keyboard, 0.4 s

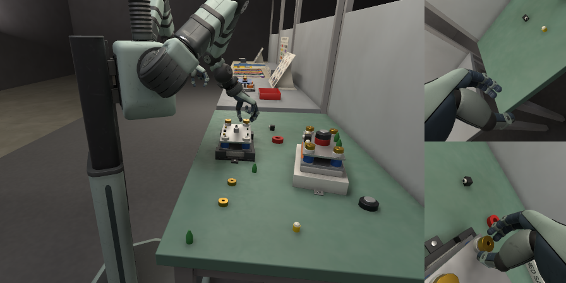R 135 301 1005, 0 100 -1, 100 0 10, 29, tips 13 19 104, 21 60 105, 4 60 105, -8 35 48. L -64 232 1373, 1 100 0, -100 1 -3, 37, tips 12 -15 105, 20 -64 105, 5 -64 105, -8 -34 55. Base. Camera 1248, 0 37 93, 100 -1 0

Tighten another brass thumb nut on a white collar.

R> d1 f3 q41 z4 middle 1 0 0 ring 0 -1 4 L> d1
